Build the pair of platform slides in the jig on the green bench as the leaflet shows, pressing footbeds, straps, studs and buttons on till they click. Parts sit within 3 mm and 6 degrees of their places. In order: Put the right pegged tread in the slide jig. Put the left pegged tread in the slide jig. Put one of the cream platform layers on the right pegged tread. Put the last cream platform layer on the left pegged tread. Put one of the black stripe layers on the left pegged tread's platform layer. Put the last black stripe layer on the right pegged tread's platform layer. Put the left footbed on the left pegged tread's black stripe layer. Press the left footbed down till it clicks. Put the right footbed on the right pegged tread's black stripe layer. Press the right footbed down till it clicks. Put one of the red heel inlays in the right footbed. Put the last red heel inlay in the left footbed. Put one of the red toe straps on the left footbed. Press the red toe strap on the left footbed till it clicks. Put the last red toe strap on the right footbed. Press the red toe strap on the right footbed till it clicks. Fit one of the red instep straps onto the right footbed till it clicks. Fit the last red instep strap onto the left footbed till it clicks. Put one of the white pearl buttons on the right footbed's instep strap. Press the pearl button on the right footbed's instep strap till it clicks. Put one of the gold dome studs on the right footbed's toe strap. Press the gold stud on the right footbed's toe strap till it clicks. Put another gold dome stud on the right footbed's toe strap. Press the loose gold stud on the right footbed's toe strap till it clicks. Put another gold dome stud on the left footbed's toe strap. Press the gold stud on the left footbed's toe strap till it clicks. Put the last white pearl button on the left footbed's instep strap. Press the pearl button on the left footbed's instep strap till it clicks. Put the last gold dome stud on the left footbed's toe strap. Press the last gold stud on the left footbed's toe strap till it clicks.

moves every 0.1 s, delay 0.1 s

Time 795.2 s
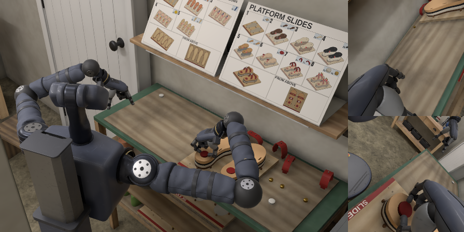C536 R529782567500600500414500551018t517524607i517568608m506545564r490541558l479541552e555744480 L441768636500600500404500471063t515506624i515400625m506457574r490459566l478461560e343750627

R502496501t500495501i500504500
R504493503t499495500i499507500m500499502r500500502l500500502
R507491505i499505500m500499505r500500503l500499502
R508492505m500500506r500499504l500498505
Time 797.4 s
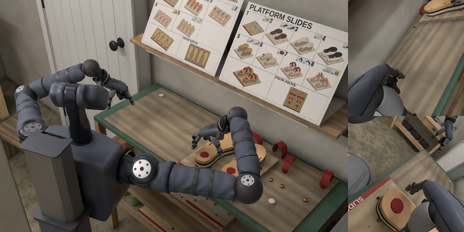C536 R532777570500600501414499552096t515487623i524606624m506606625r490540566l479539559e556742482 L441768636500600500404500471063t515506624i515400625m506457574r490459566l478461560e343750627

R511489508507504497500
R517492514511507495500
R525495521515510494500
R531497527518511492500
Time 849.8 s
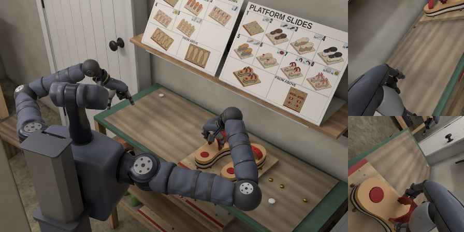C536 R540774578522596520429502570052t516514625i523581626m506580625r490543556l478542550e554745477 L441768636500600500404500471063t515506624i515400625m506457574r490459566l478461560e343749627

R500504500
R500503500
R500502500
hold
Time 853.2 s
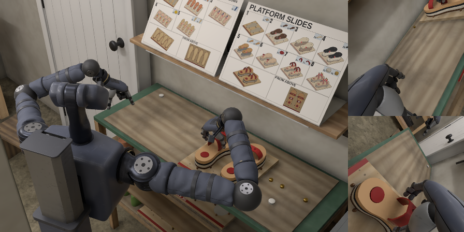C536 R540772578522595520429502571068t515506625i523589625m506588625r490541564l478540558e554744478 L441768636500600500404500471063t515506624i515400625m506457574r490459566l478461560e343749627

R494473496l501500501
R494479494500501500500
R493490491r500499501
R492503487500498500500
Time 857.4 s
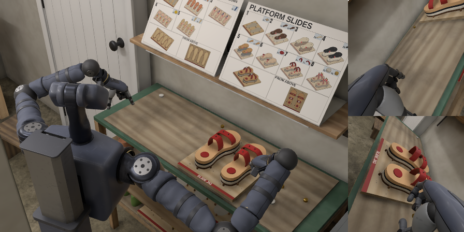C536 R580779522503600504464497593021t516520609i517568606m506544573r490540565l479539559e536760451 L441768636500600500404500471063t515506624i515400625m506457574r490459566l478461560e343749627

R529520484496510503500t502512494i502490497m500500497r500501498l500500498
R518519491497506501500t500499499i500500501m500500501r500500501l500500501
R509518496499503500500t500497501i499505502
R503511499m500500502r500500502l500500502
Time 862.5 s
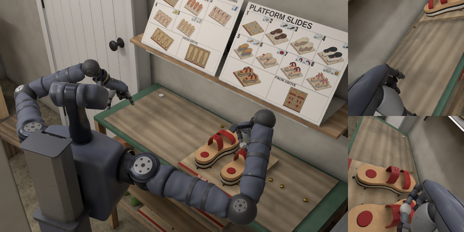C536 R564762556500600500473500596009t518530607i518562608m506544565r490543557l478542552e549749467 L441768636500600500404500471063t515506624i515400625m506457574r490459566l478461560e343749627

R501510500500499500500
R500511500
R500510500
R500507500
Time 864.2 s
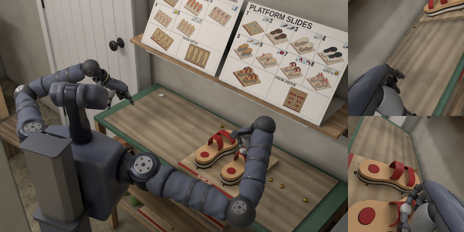C536 R564769556500600500472500596010t518529607i518563608m506544565r490543557l478542552e548750465 L441768636500600500404500471063t515506624i515400625m506457574r490459566l478461560e343749627

R500497500t500497500i500503500
R499495501t500499500i500503500m500500502r500500502l500500502
R497495507m500499505r500498503l501498503
R496497512m500499507r500499503l500499503
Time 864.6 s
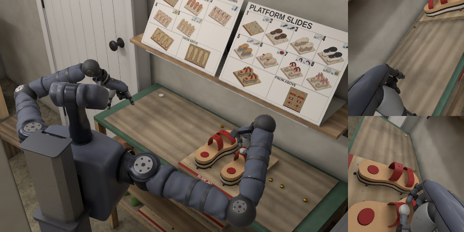C536 R564767557500600500472500596014t518527607i518566608m506544567r490542559l478541553e549749466 L441768636500600500404500471063t515506624i515400625m506457574r490459566l478461560e343749627

R496500511m500500506r501497504l501498504
R497502507i499500499m500500505r501498504l501498503
R499504503l501499503
R500507501t500500499r500500502
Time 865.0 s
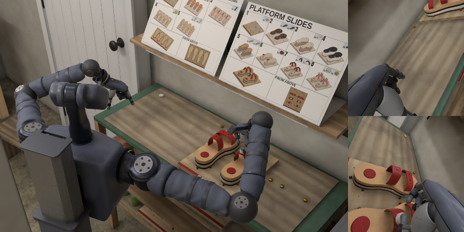C536 R563768560500600500472501596013t518527607i517567608m506543574r491539563l479538557e550748468 L441768636500600500404500471063t515506624i515400625m506457574r490459566l478461560e343749627

R500509500r499500502l500500501
R500511500l500500501
R500513500t500500501r500501501l500500501
R500514501r500501501
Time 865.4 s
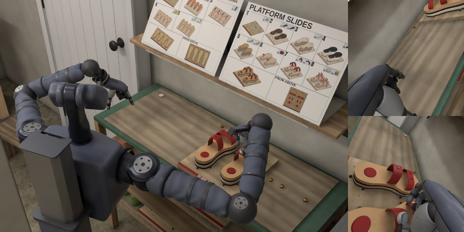C536 R563769560501600500473500596012t517528603i517567607m506543574r490539565l479539559e549748467 L441768636500600500404500471063t515506624i515400625m506457574r490459566l478461560e343749627

R501514502t500499504
R500513503 L501501502
R500509503t501498505
R500504503t501497506
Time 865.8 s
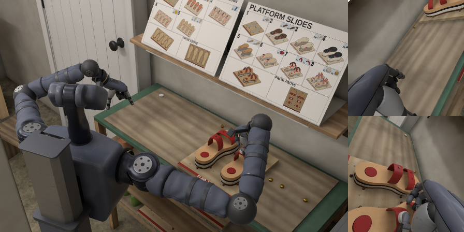C536 R563769560501600500473501596012t516529603i517567607m506543574r490540566l479539559e550748468 L440768636500600500404500471063t515506624i515400625m506457574r490459566l478461560e343749627

R501499503t501497506
R500496502
R500496500 L501500500
hold
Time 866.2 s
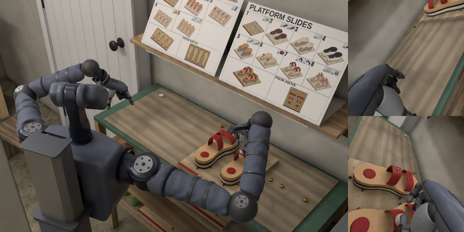C536 R562768561501600499472501596014t518526609i517567607m506543574r490540566l479539559e550748469 L441768636500600500404500471063t515506624i515400625m506457574r490459566l478461560e343749627

Rt500501499
Rt500501497 L500500500
R500500500t500501497
Rt500501498 Lt500501500i500499500
Lt500503499i500497499
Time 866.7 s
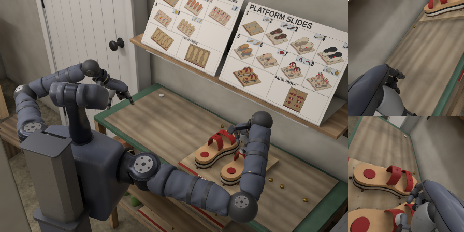C536 R563767560500600500472500596013t518527606i517567607m506543574r490540566l479539559e550748468 L441768636500600500404500471064t515508624i515400625m506457574r490459566l478461560e343749627

Lt500504499i500496499
Lt500505499i500495498
hold
hold
hold
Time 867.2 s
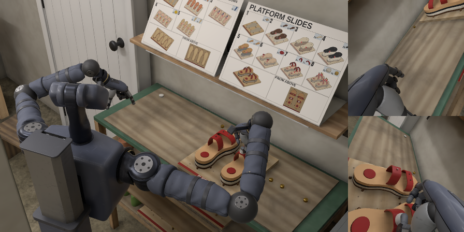C536 R563767560500600500472500596013t518527606i517567607m506543574r490540566l479539559e550748468 L441768636500600500404500471071t515512623i515395623m506457574r490459566l478461560e343749627

hold
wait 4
R502495499
R506490497500502500500t500499500
R513492494500504500500
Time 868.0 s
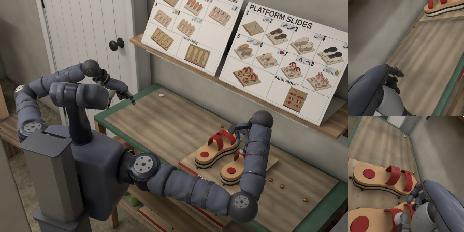C536 R564765560500600500473500596013t518527606i517567607m506543574r490540566l479539559e550748469 L441768636500600500404500471072t515512623i515395623m506457574r490459566l478461560e343749627

R520499491501505499500e498504498
R529507485501507499500e496508494
R536514479500508500500
R539521475500508500500
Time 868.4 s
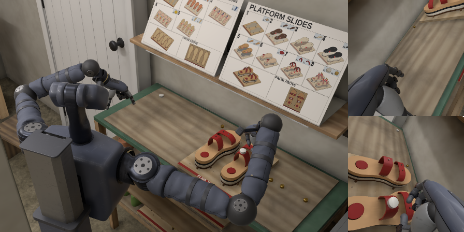C536 R576768554501600501483500599014t518527606i517567607m506543574r490540566l479539559e549750466 L441768636500600500404500471072t515512623i515395623m506457574r490459566l478461560e343749627

R541526473499509500500
R541527473499509500500
R539526474500508500500
R533524478500506500500
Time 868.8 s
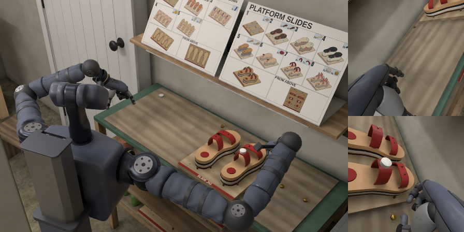C536 R593779542500600500496500600014t518527606i517567607m506543574r490540566l479539559e546751462 L441768636500600500404500471072t515512623i515395623m506457574r490459566l478461560e343749627

R526521482500505500500
R516518490e499503499
R508515495500502499500e499505499
R503509498
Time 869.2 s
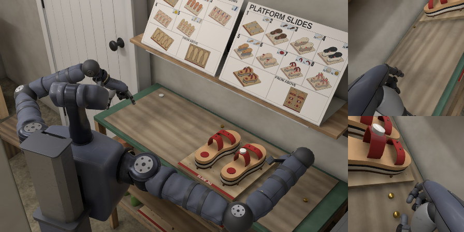C536 R601787537500600500501500600014t518527606i517567607m506543574r490540566l479539559e546753462 L441768636500600500404500471072t515512623i515395623m506457574r490459566l478461560e343749627

hold
hold
hold
hold
hold
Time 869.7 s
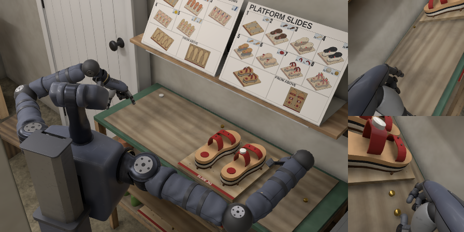C536 R601788536500600500501500600014t518527606i517567607m506543574r490540566l479539559e546753461 L441768636500600500404500471072t515512623i515395623m506457574r490459566l478461560e343749627

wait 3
R500506500
R499513500
R499516500
R499515500
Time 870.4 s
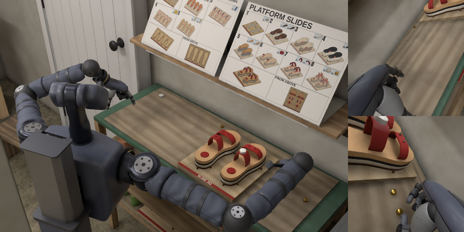C536 R601793536500600500501500600014t518527606i517567607m506543574r490540566l479539559e545753461 L441768636500600500404500471072t515512623i515395623m506457574r490459566l478461560e343749627

R500513500
R500510500t500504500i500496500
R500506500t500505500
R500503500i501495500
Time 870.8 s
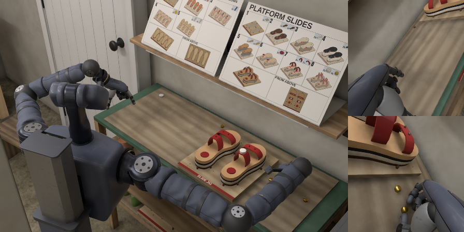C536 R601797536500600500501500600010t518529606i518564608m506543574r490540566l479539559e545753461 L441768636500600500404500471072t515512623i515395623m506457574r490459566l478461560e343749627

Ri501495500
Rt500502500i501495500
Ri500495500
Rt500503500i500498500
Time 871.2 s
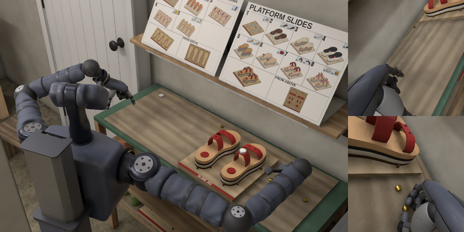C536 R601797536500600500501500600005t518532606i518559608m506543574r490540566l479539559e545753461 L441768636500600500404500471072t515512623i515395623m506457574r490459566l478461560e343749627

Rt500500499i500499499
Rt500501499i500498499m500500497r500500497l500501498
Rt500502498i500496498l501500497
Rm500500497r500500497
Rt500502499m500500497r500500497l501500498
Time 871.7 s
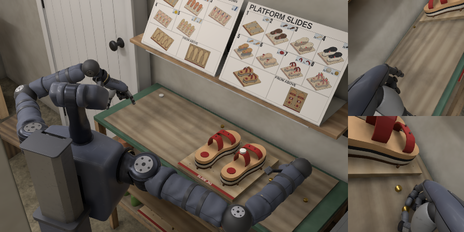C536 R601797536500600500501500600004t518532606i518559608m507543571r490540563l479539557e545753460 L441768636500600500404500471072t515512623i515395623m506457574r490459566l478461560e343749627

Rm500500497r500501498l500501498
hold
Rr500501499
R499500500
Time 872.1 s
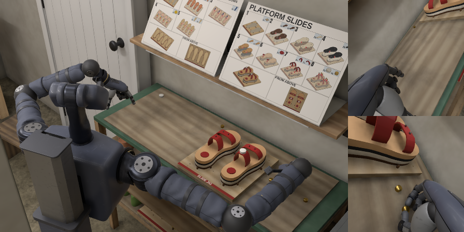C536 R601797536500600500501500600004t518533606i518559608m507543568r490541561l479540555e545753460 L441768636500600500404500471072t515512623i515395623m506457574r490459566l478461560e343749627

R498494501500501500500
R497487503500502500500
R492481509500505500500
R486476516500508500500
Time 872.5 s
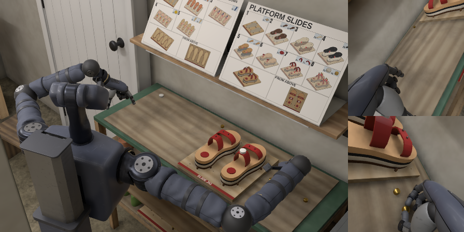C536 R599792538500600500505500600004t518533606i518559608m507543568r490541561l479540555e545753460 L441768636500600500404500471072t515512623i515395623m506457574r490459566l478461560e343749627

R480472523500512500500
R477468528500514500500
R475466531500515500500
R474467531500515500500i501496498
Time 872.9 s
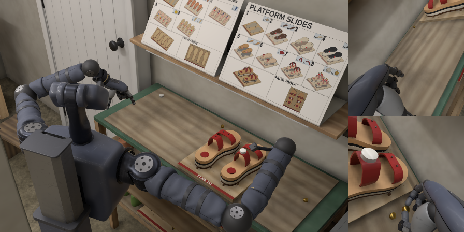C536 R590779550501600500525500597004t518533606i518559608m507543568r490541561l479540555e546751461 L441768636500600500404500471072t515512623i515395623m506457574r490459566l478461560e343749627

R475470529500515500500t500502499m500501499
R477473526501514500500i501495498r500501499l500500499
R482479522500511500500t500503499m500501498r500501498l500501498
R487485517500508501500t500503498m500500498
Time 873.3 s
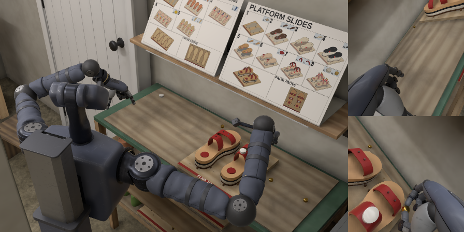C536 R581767561501600500543500590004t518533607i518559608m507544567r490542560l478540554e549748467 L441768636500600500404500471072t515512623i515395623m506457574r490459566l478461560e343749627

R491494512500505501500i501496498r500500498
R495502507500503500500t500501498i501497498
Rt500501499m500500501r500500501l500499501
Ri500497498m500500502
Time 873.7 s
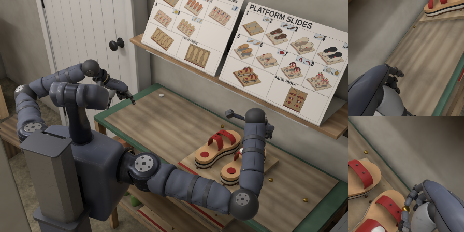C536 R578767565501600500548500588004t518533606i519559608m507544566r490542558l478541553e551747470 L441768636500600500404500471072t515512623i515395623m506457574r490459566l478461560e343749627

hold
R500500500
hold
hold
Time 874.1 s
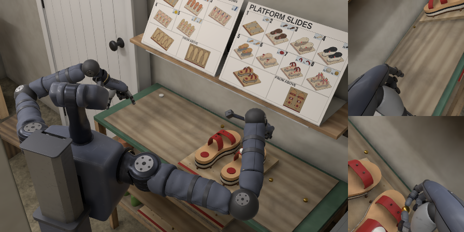C536 R578767565501600500548500588004t518533607i518559608m507544567r490542559l478540554e551747470 L441768636500600500404500471072t515512623i515395623m506457574r490459566l478461560e343749627

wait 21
R499506500
R499511500
R499512500
R500510500
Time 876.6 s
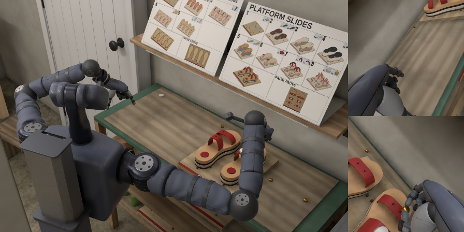C536 R578770565501600500548500588004t518533607i518559608m507544567r490542559l478540554e550747469 L441768636500600500404500471072t515512623i515395623m506457574r490459566l478461560e343749627

R500507500
R500505500
R500504500
R499503500
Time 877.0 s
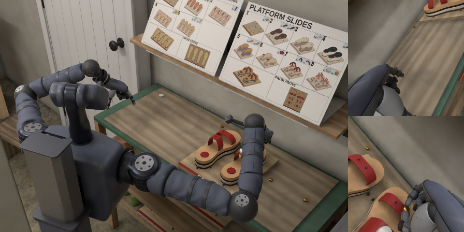C536 R578773565501600500548500588004t518533607i518559608m507544567r490542559l478540554e550747468 L441768636500600500404500471072t515512623i515395623m506457574r490459566l478461560e343749627

R499502500
R500502500
hold
hold
